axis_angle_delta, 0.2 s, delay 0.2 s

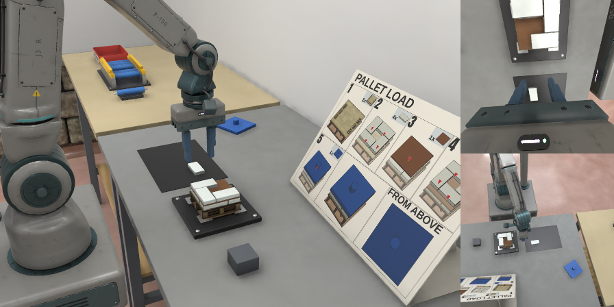R 398 75 90, -1 0 -100, -100 -1 1, 44. Base. Camera 88 -769 552, 37 81 -46, 91 -42 0

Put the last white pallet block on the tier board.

position: 1.9 6.2 -4.0; rotation: 0.08 0.00 1.00 0.7
base: 0.0 0.0 0.0
